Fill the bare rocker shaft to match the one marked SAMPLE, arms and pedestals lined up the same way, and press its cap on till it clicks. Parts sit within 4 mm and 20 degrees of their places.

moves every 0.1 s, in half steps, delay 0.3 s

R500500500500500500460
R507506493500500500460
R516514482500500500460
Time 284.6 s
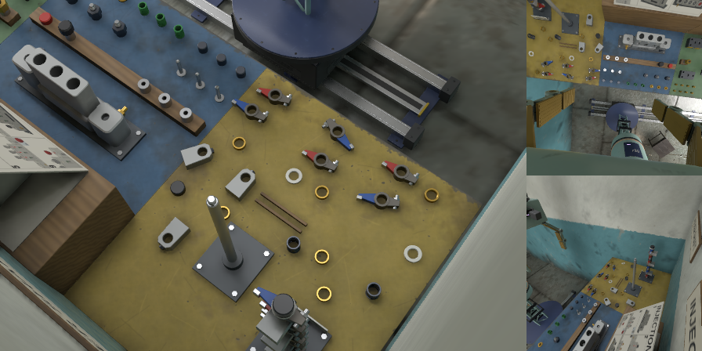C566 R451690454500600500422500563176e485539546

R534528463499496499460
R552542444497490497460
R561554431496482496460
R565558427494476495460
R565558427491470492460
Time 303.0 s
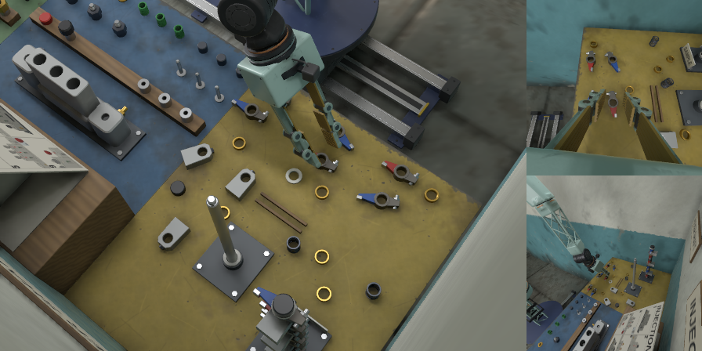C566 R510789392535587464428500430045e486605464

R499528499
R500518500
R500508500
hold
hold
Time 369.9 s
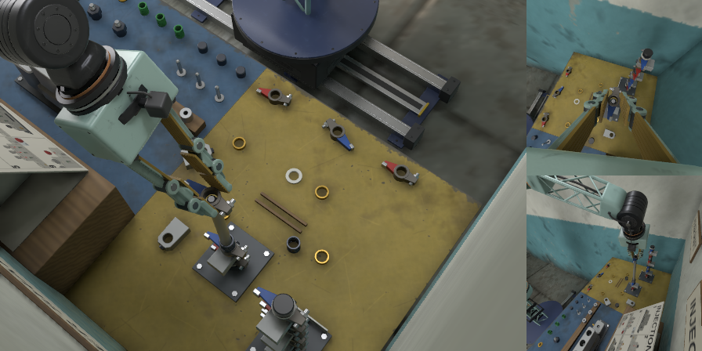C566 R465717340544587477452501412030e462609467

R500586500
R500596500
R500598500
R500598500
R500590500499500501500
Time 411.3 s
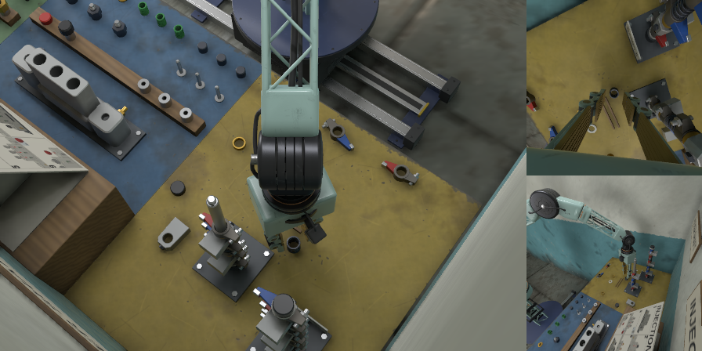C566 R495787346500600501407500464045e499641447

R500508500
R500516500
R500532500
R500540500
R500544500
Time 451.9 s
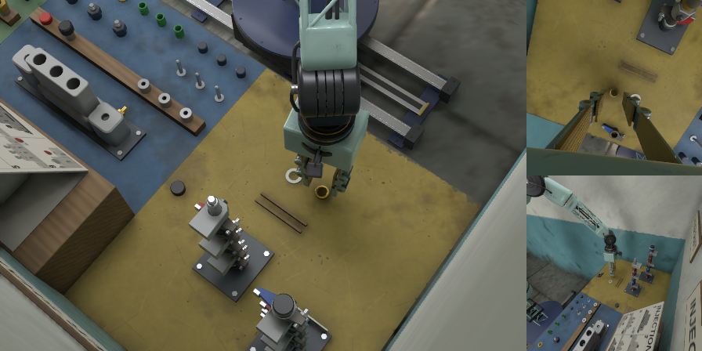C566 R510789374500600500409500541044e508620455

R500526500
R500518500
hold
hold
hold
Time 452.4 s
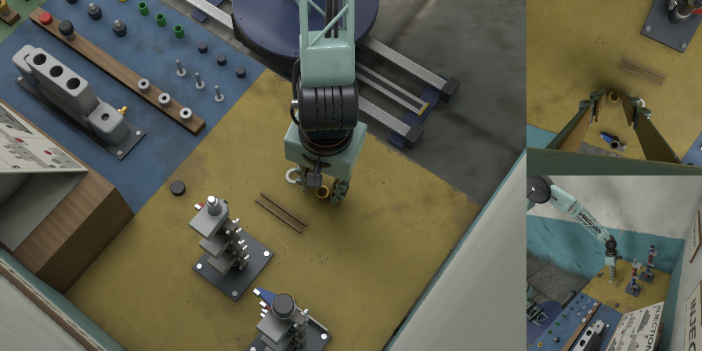C566 R510798374500600500409500541044e508626452

R500500500499500501473
hold
hold
hold
hold
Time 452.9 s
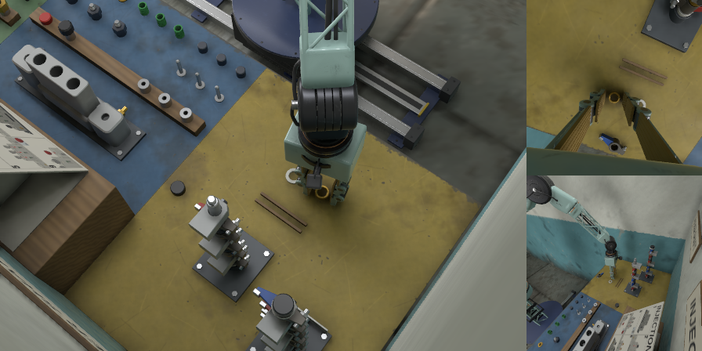C566 R510799374500600500409500541044e509626452

hold
hold
hold
hold
hold
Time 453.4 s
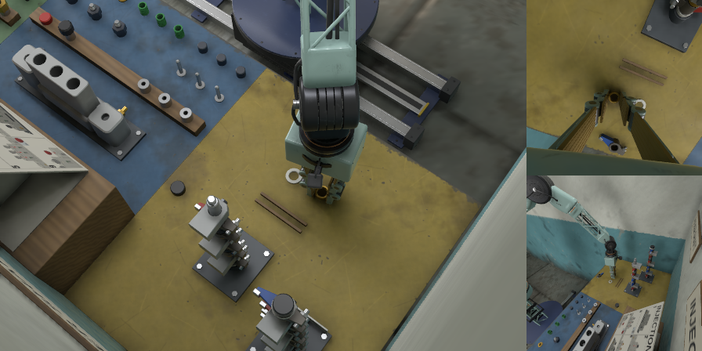C566 R510799374500600500409500541027e509626452

R500482500
R500458500
R493422496500498500500
R484402491501496499500
R470392483503494500500
R458394475503492500500
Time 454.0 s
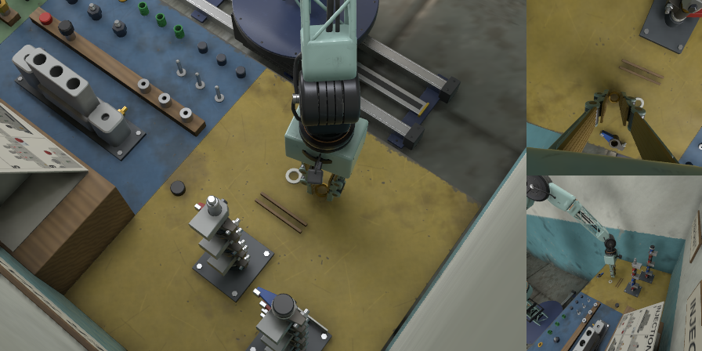C566 R510791374499600498409500540027e508620455

R452396469503490500500
R451398468503488500500
R449398466500490500500
R446400467500490500500
R448398468501490501500
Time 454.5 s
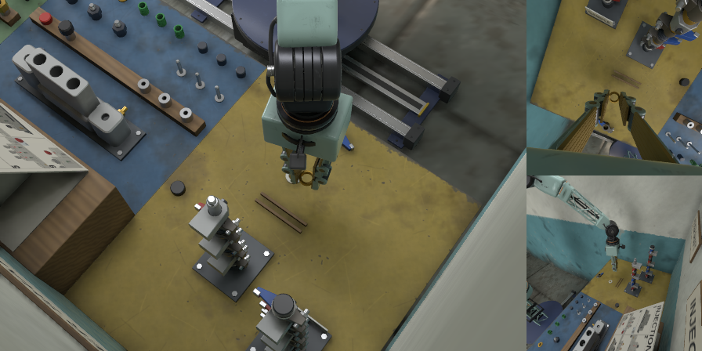C566 R500764368500600499406500533027e502607462

R448398468501490501500
R449398466501490501500
R449400466500490500500
R448400465500490500500
R446402467500490500500
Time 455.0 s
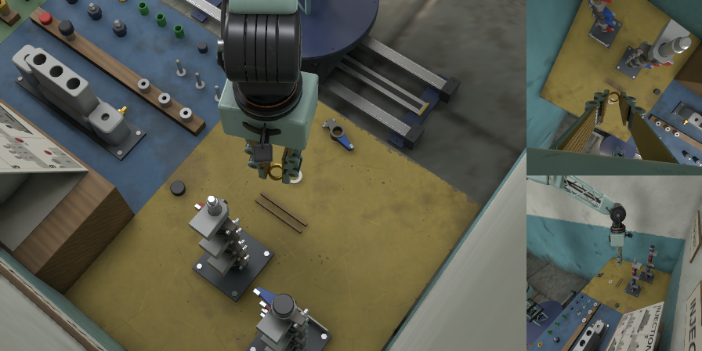C566 R487738360500600499403500525027e495602466

R445414465501490501500
R444432464
R452460469500496500500
R465484479
R481498488
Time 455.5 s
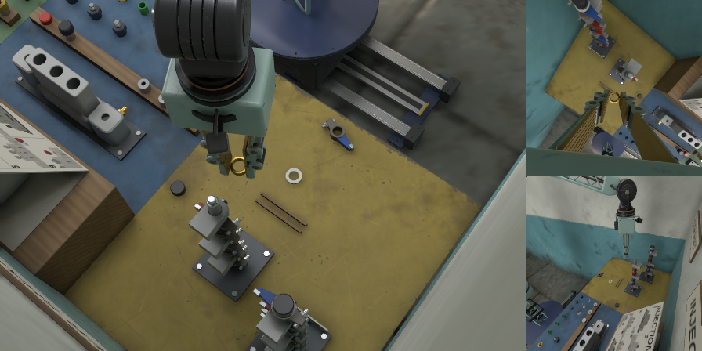C566 R473714351500600500401500517027e487603465

hold
hold
hold
R497500492
R492502479
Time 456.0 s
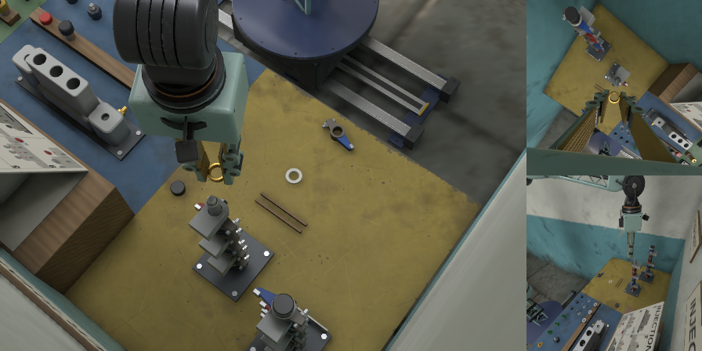C566 R469712348500600500401501516027e485607464

R489506465
R487510458
R490520466
R495528479499500501500
R498532490
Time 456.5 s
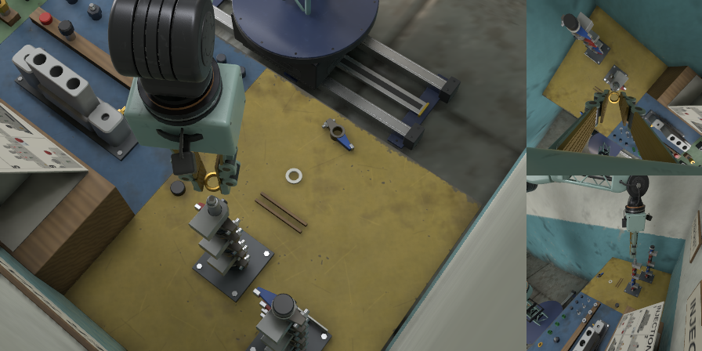C566 R467713342501600500401501516027e483616459

R500534497
R500542500
R500542500
R500536500
R500522500500500500515
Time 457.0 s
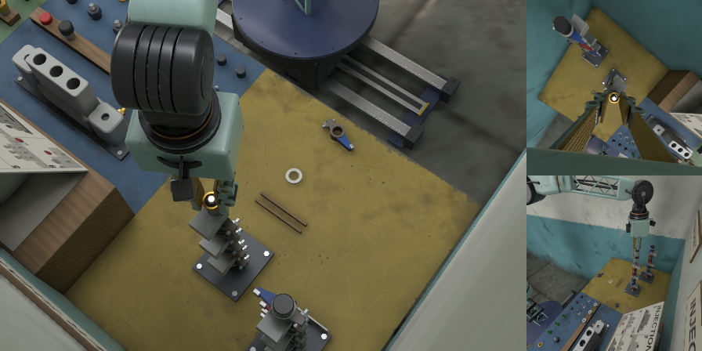C566 R466723340500600500401500516027e483622456

R500510500
hold
hold
hold
hold
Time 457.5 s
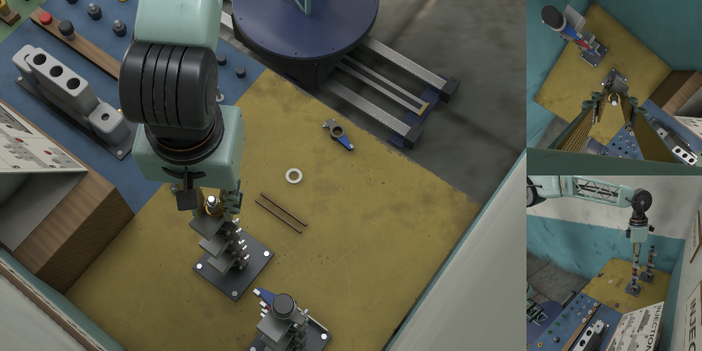C566 R466727340500600500401500516042e483624455

hold
R502494518
R507488539
R514478567
R520478584500498500504
R536502588500490500500
R551534583500482500500
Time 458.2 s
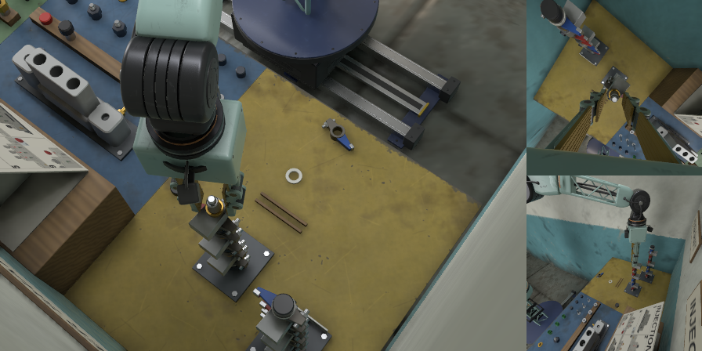C566 R467726345500600500401500516042e484612461

R562564574503478500500
R565570568504476501500
R566568564503474500500
R566572564504474498500
R565572566504476498500
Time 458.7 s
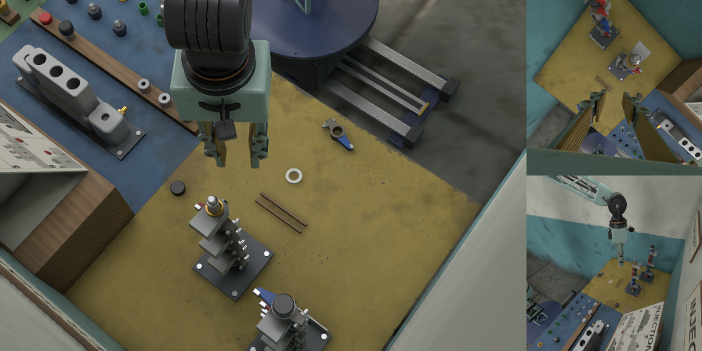C566 R480735367499600498400499501043e491594472

R565570566503476500500
R566570567501474499500
R565572566501474499500
R565574566501476499500
R566572564501476499500
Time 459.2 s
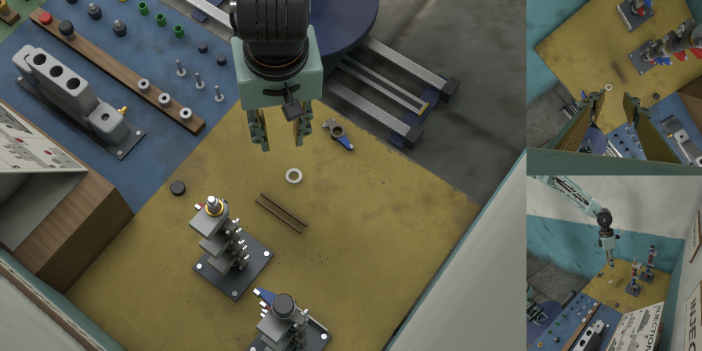C566 R497753384499600499402499478046e500591473

R563572564501474499500
R562574563503474500500
R554576556501478499500
R544576544501484499500
R525564529503490497500
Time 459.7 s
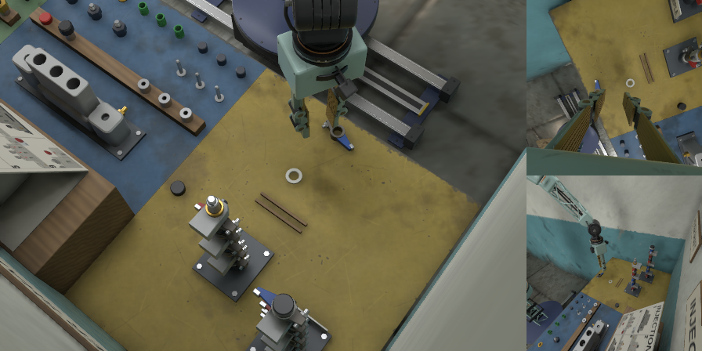C566 R513773400499600499410499457046e511593472

R513544512
R503522506
hold
hold
R500498500
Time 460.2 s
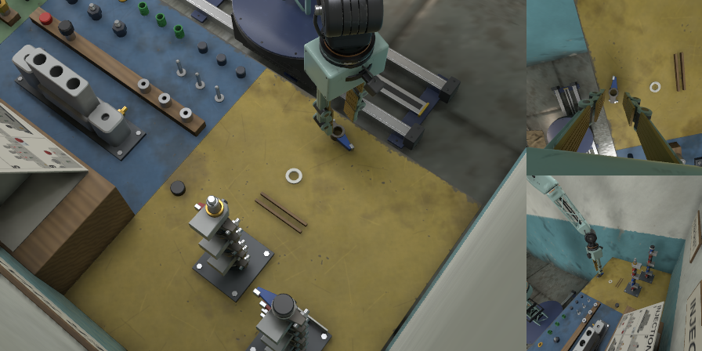C566 R520786407500600500414500449046e515600467

hold
R500506500
R500514500
R501528499
R501540499
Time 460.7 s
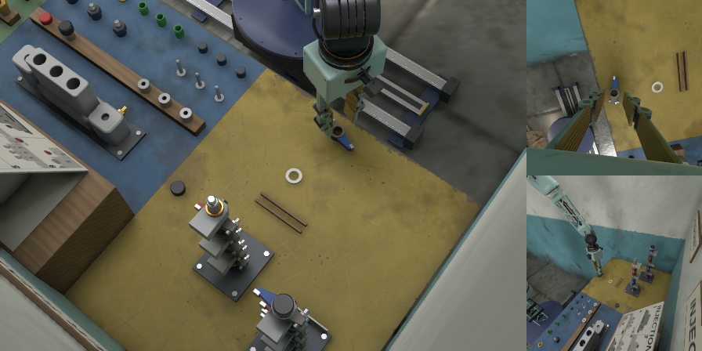C566 R520787407500600500414500449046e515600467

R501546499
R500542500
R500528500
R500518500
R500510500
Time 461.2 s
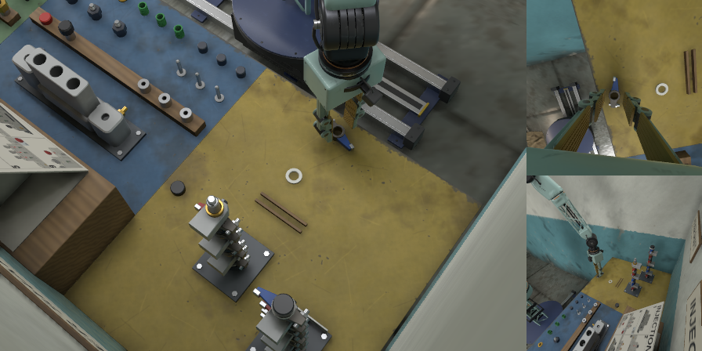C566 R520796407500600500414500449046e515608462

hold
R500500500
R500498500500500500478
hold
hold
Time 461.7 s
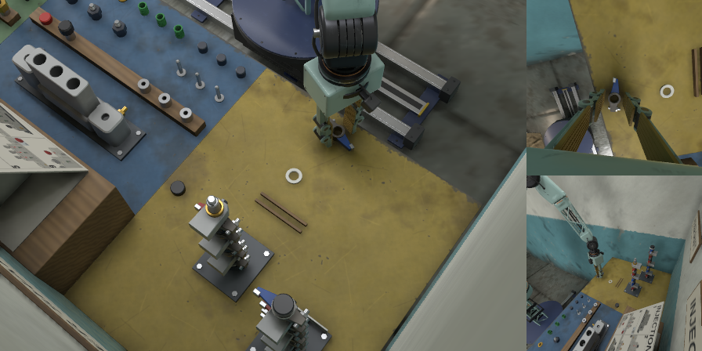C566 R520799407500600500414500449046e515609461

hold
hold
hold
R499500499499500501492
hold
hold
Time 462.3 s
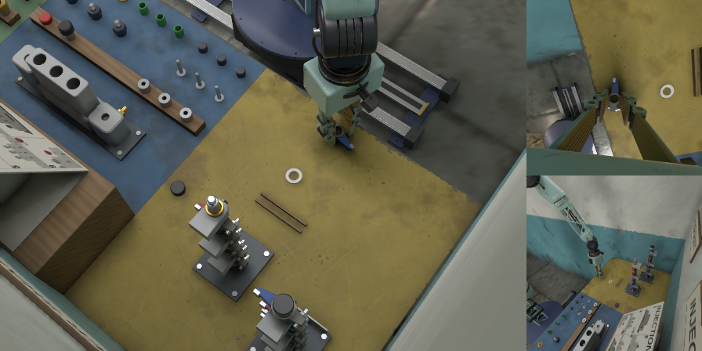C566 R520799407500600500414500449030e515609461

hold
R500482500
R500462500
R494430495500510500500
R488416486501520499500
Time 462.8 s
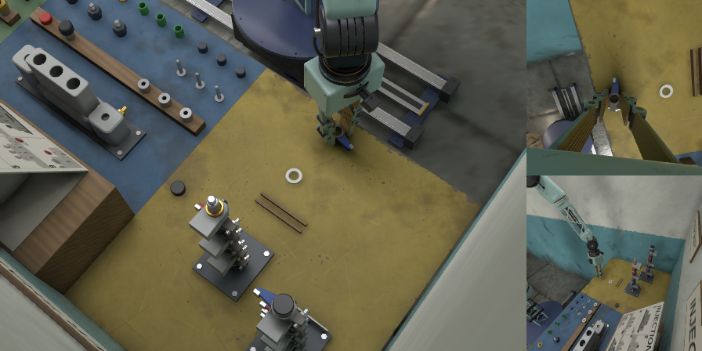C566 R520798407500600499414500449030e516609462

R481422479503530500500
R479440475503536500500
R478458474501540501500
R476462473500540500500
R475464471499540499500
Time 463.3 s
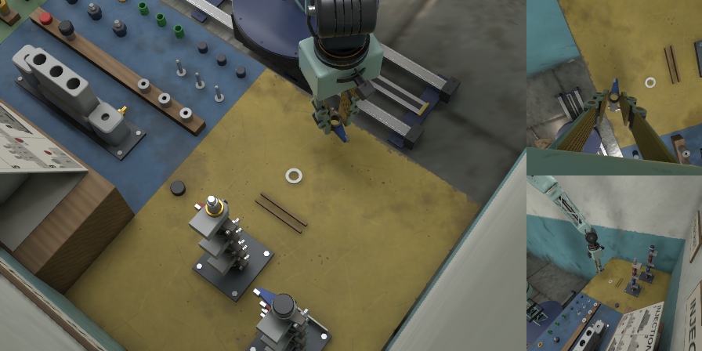C566 R516780403500600500406500467030e513597469

R474464473500540500500
R475464474500538500500
R478462474499538501500
R476464473499540501500
R475464474499540501500
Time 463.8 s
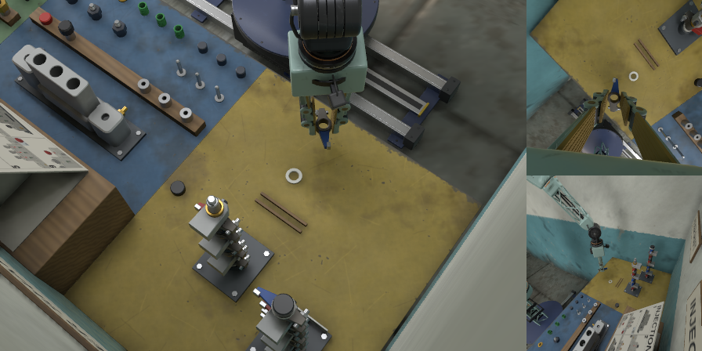C566 R510771397500600500400500502030e508595470

R475464474500538500500
R476462473500538500500
R476462473500540500500
R475466471499540501500
R475464474499538501500
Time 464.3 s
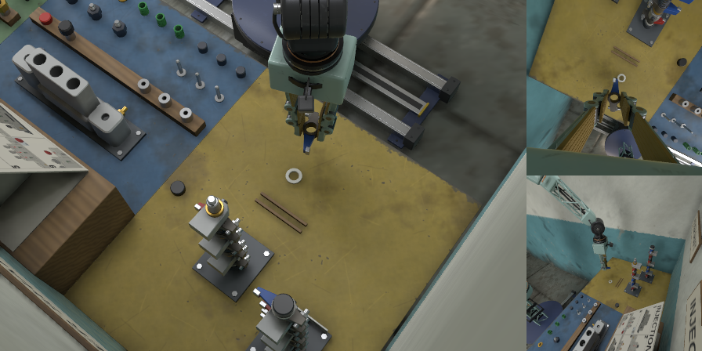C566 R503761389500600500408500540030e504592472

R475462474499538501500
R475464474500540500500
R475464474500540500500
R476464473500538500500
R478464474499538501500
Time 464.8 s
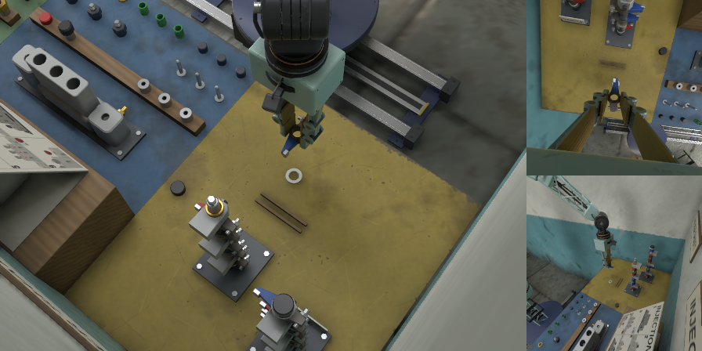C566 R498752383500600500426500567030e501591473

R476464473499540501500
R475464474499540501500
R475462474500538500500
R476464473500538500500
R476466473500540500500
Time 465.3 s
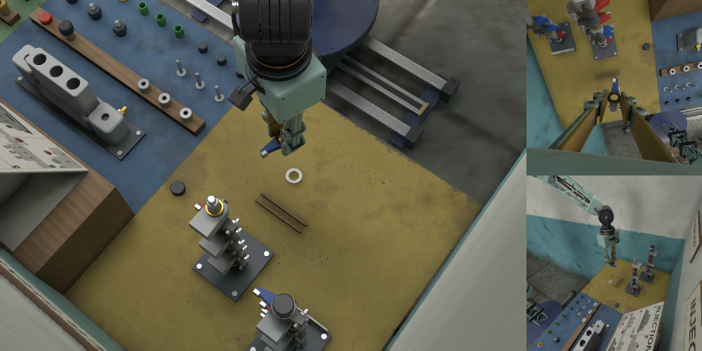C566 R491743376500600500454500589030e497591473

R475466474499540501500
R475462474499538501500
R475462474499538501500
R475464474500540500500
R478466474500540500500
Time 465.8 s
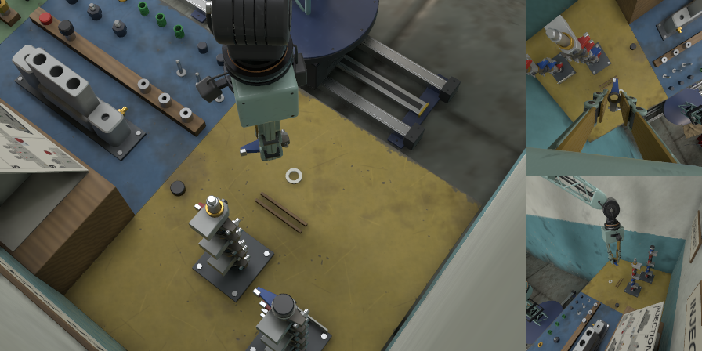C566 R485734369500600500488500599030e494593472

R476466473500538500500
R476464473499538501500
R475464474499538501500
R475462474499540501500
R474464473500540500500
